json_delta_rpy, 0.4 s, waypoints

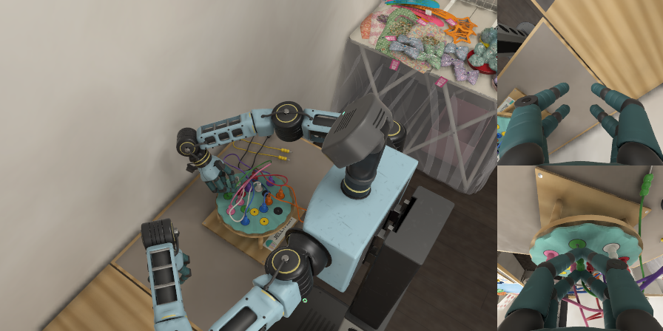R 448 -15 154, -53 -17 -83, 30 -96 0, 0, tips 19 -3 131, 19 7 133, -19 5 131, -19 -5 132. L 362 338 230, 0 0 -100, 68 73 0, 30, tips 18 23 131, 19 -23 131, -19 -23 131, -19 23 131. Base. Camera -99 628 1360, 36 -50 -79, -81 -59 0

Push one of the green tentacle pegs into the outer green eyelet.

{"right": {"position": {"x": 20.6, "y": 10.1, "z": 4.2}, "rotation": {"roll": 5.1, "pitch": -17.0, "yaw": -1.1}, "thumb": {"thumb_x": 0.0, "thumb_y": 11.8, "thumb_z": -5.9}, "index": {"index_x": 0.0, "index_y": -19.8, "index_z": -10.8}, "middle": {"middle_x": 0.0, "middle_y": -16.6, "middle_z": -8.9}, "ring": {"ring_x": 0.0, "ring_y": 16.9, "ring_z": -9.0}}, "left": {"position": {"x": 0.1, "y": -0.2, "z": 0.0}, "index": {"index_x": 0.0, "index_y": -0.1, "index_z": -0.1}, "middle": {"middle_x": 0.0, "middle_y": -0.1, "middle_z": -0.1}, "ring": {"ring_x": 0.0, "ring_y": 0.1, "ring_z": -0.1}}, "base": {"forward": 0.0, "left": 0.1, "turn_left": 0.0}}
